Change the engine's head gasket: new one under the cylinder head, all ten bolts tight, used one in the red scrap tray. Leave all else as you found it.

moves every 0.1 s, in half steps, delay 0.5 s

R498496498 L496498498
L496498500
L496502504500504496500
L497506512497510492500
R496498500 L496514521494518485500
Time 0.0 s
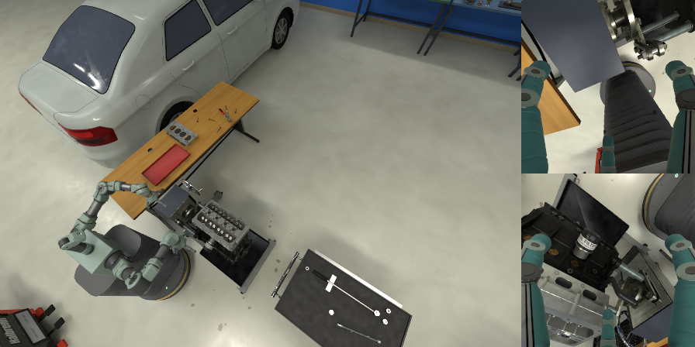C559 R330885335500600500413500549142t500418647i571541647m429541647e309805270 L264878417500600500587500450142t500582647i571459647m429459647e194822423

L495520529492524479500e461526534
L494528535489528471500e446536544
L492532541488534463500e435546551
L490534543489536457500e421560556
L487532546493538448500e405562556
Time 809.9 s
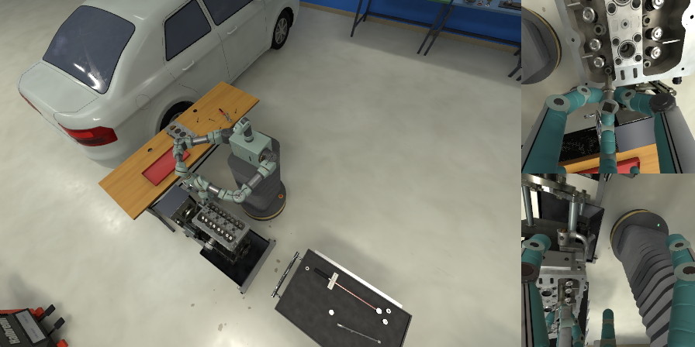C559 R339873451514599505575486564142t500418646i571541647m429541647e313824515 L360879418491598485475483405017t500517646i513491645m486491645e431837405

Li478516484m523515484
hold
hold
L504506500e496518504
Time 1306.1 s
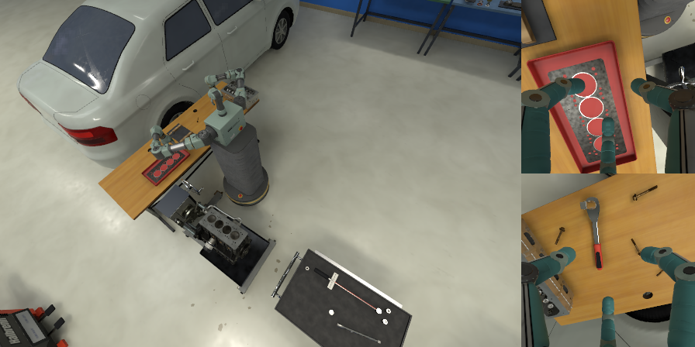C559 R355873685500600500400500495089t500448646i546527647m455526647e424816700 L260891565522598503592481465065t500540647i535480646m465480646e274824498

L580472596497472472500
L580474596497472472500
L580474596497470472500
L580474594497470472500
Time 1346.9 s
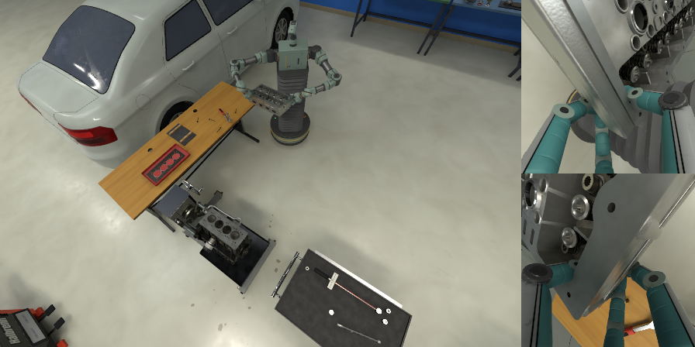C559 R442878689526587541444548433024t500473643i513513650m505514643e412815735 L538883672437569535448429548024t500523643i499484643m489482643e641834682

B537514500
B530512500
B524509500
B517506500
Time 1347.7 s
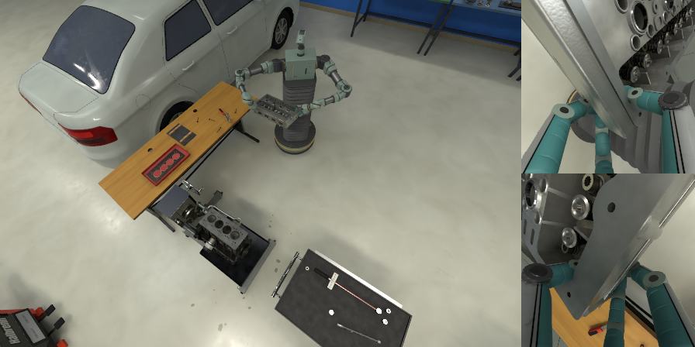C559 R456878650526587541444548433025t500473643i513513650m505514643e425815696 L552883633437569534448429548024t500523643i499484643m489482643e655834643

B536494501
B542493501
B544493501
B540494501
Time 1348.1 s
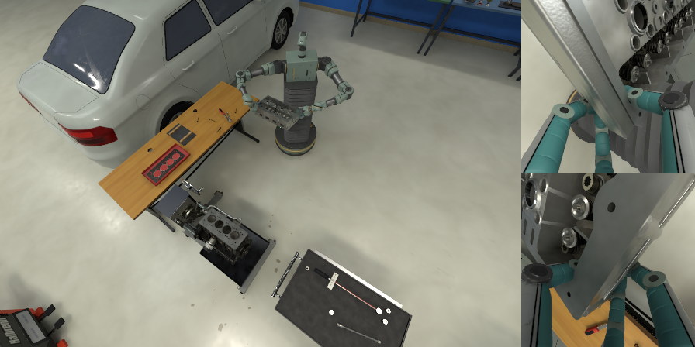C559 R458878646526587541444548433025t500473643i513513650m505514643e426815693 L554883629437569534448429548024t500523643i499484643m489482643e656834640

B530495501
B517497500
hold
B500499501
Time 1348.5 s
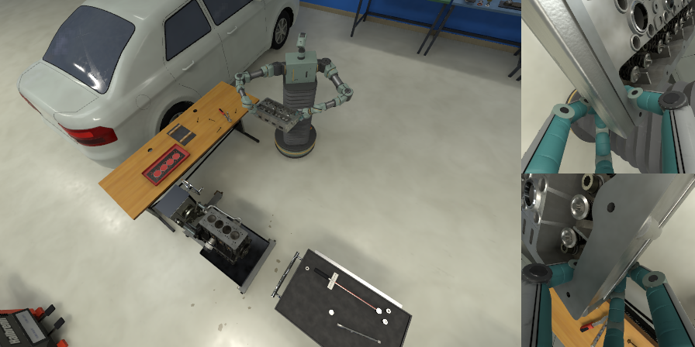C559 R455878635526587541444549433024t500472643i513513650m504514643e425815680 L551883618437570534448429548024t500523643i499484643m489483643e653834628

hold
B502500500
B505500499
B507499500
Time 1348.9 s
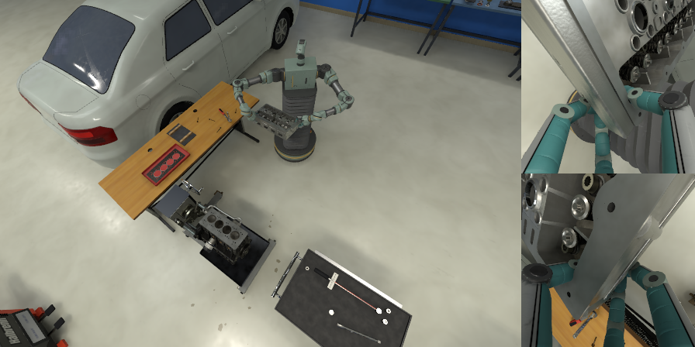C559 R453878619526587541444548433025t500472643i513513650m505514643e421815669 L549883602437569535448429547024t500523643i499484643m489482643e653834615

B508499500
B508499500
B508499499
B508498500
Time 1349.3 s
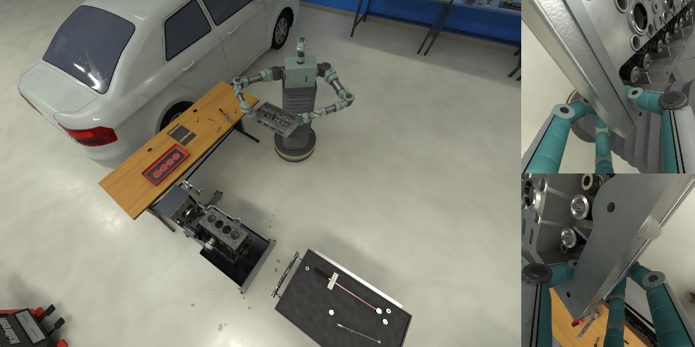C559 R453877623526588541444548432024t500472643i513513650m504514643e422815668 L549882607437570534448429548024t500523643i499484643m489483643e652834616

B509499500
B510498500
B511498500
B512498501
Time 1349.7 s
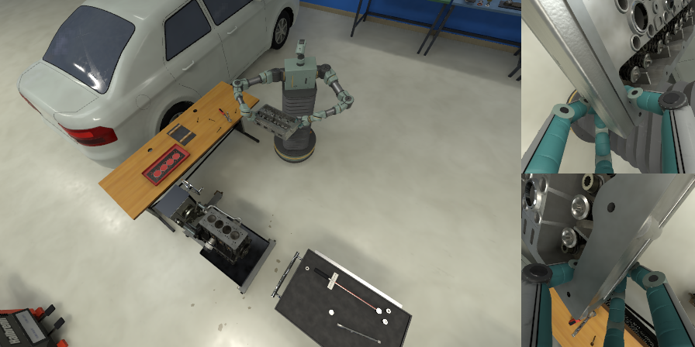C559 R452878617526587541444548433024t500472643i513513650m504514643e421815664 L548883600437569534448429547024t500523643i499484643m489482643e651834612

B512499501
B511498500
B511498500
B511498500
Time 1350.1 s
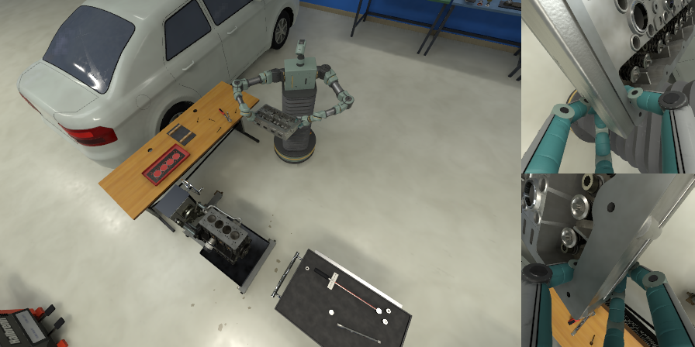C559 R452877616526587541444548432024t500472643i513513650m504514643e421815661 L548882599437570534448429548024t500523643i499484643m489482643e651834609

B512498500
B511498500
R502466500500500500500 L510476503500500500500 B496501500
hold
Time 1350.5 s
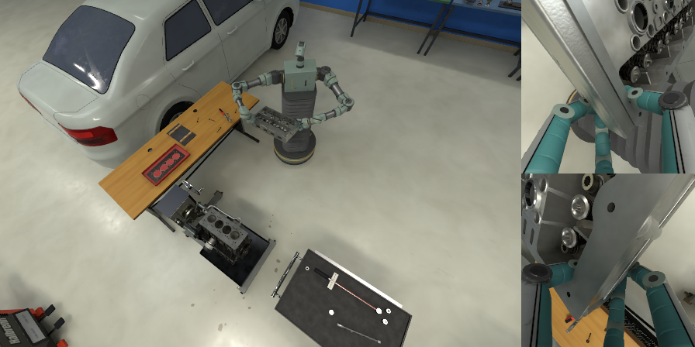C559 R451878609526587541444548432024t500472643i513513650m504514643e420815655 L547883592437569534448429547024t500523643i499484643m489482643e650834604

hold
Lt500477487i474532468m523526478
hold
hold
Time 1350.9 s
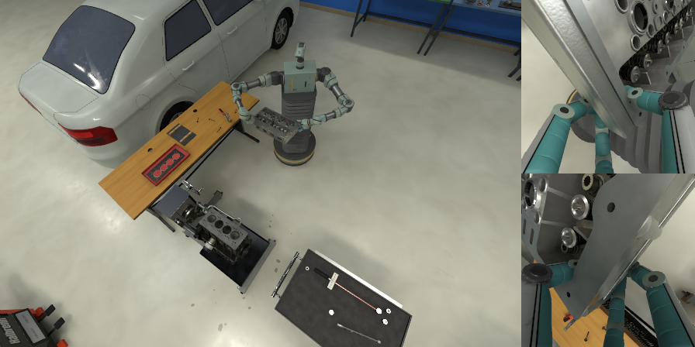C559 R450878606526587541444548432024t500472643i513513650m504514643e419815652 L546883589437569534448429548024t500523643i499484643m489482643e649834600

Li475532468
Ri458470455m522470467 Li476532468m522526478
Ri458469455 Lm521525478
hold
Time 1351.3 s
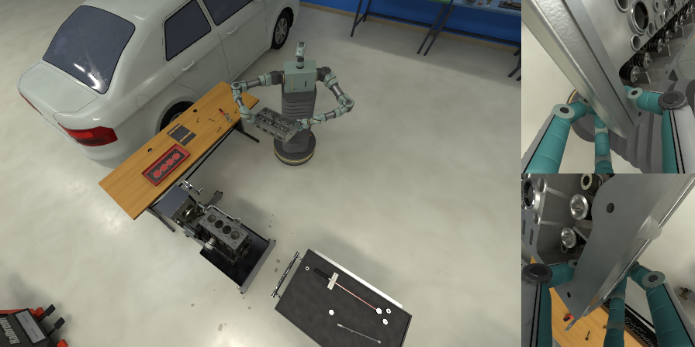C559 R451878611523589539443545431024t500472643i513513650m505514643e419815655 L547884594437570534448430549024t500523643i499484643m489482643e650835603

R505462510498500500500m521470467 L513472513498500500500i477532468m520525478
Ri459469455
Li478532468m519525478
Ri459470455m520470467
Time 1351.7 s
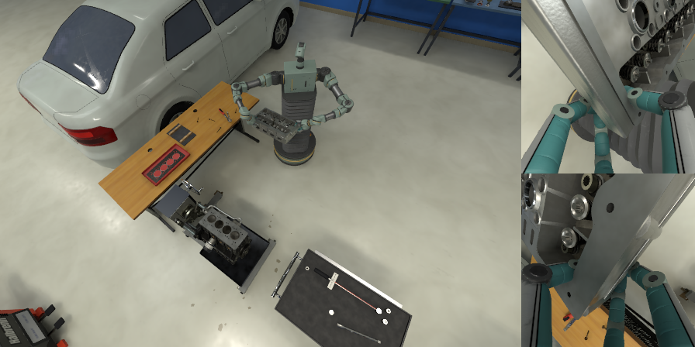C559 R450880607523589540443546432025t500472643i513513650m505514643e419815654 L547886591438570535448430548024t500523643i499484643m489481643e649835602

Li479532469m518525479
Li478531469m519525479
Rm521470467 Lm520525479
Ri458470455 Li477531470
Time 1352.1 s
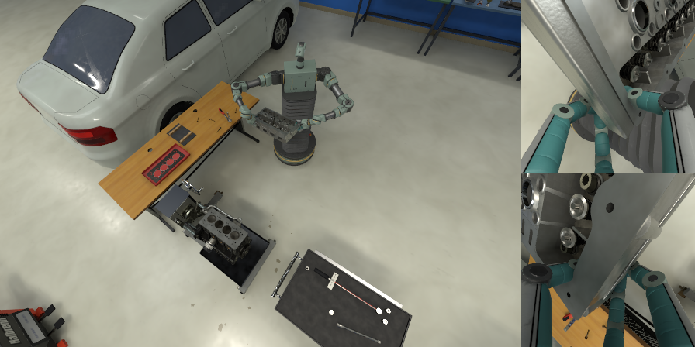C559 R451880610521590538442543430024t500472643i513513650m505514643e419816656 L547888594438571534448431550024t500522643i499484642m489481642e649837603

Rm522470468 Lm521525480 B503499500
Li476531469m521525479 B511495500
Ri457470455 Lm522525479 B523489501
Ri458470455m521470468 B534484501
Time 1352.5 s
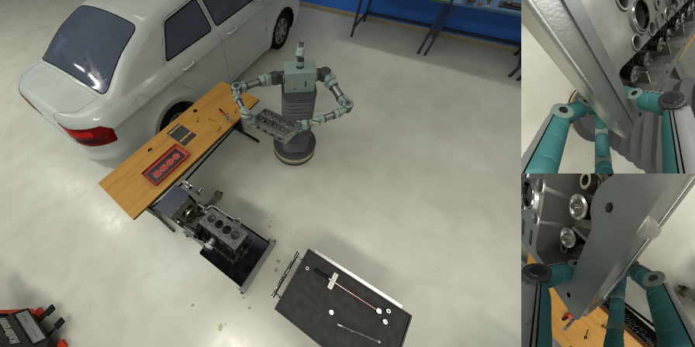C559 R451881608521590538442543430024t500472643i513512650m505514642e419816656 L547888593438571534448430550024t500522643i499484642m489482642e649837603

Ri457470455m523471468 Li475531469 B540482501
Li476531469m521525479 B539482501
Li475531469m522525479 B532485501
B520491500
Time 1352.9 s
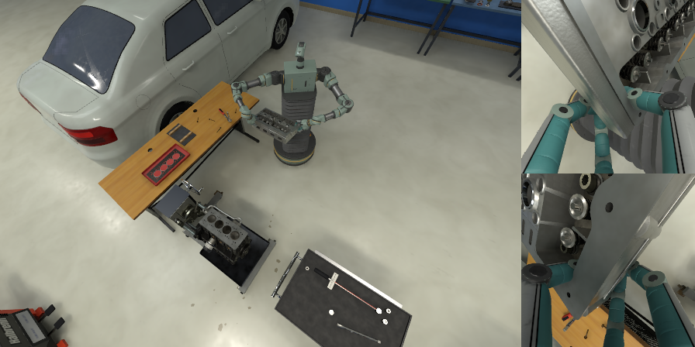C559 R451880609521590538442543430024t500472643i513512650m505514643e418816654 L547887593438571534448431550024t500522643i499484642m489482642e649837601

hold
R512442523 B500499500
B499499502
B501498502
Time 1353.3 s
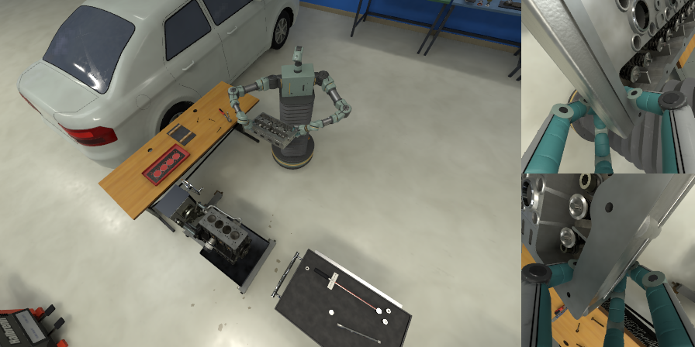C559 R442882589521590539443543431025t500472643i513513650m505514643e410816636 L538889574438571534448430549024t500522643i499484642m489481642e640837584

B503498500
B506497499
B508497500
B508497500
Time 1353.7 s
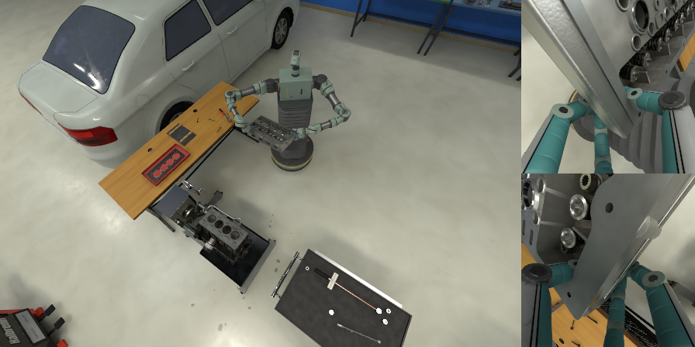C559 R441881587521590537442542430025t500472643i513513650m505514643e409815636 L537888571438571534448430550024t500522643i499484642m489481642e641836582

L516452502 B508497500
B508497500
B508497500
R502466502500500500500 L510476503500500500500 B497501500
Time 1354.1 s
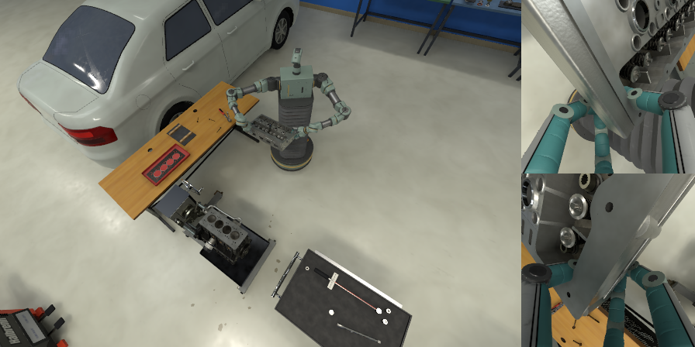C559 R440881586521590538443543430024t500472643i513513650m505514643e408816632 L536888571438571534448430549024t500522643i499484642m489481642e638837580

L506478499500500500500
R500466502500500500500
hold
hold
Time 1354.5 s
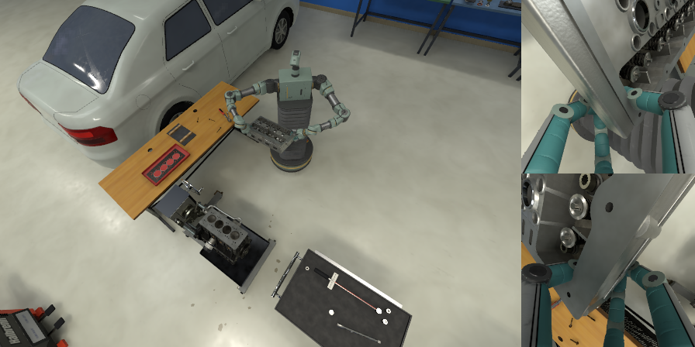C559 R439880583521590538443542430024t500472643i513512650m505514643e407815630 L536888568438571534448430550024t500522643i499484642m489481642e638837578

hold
Ri457470455m522471468 Li476531469m521526479
Ri458470455m521471467 Li476532469
Rm521470467
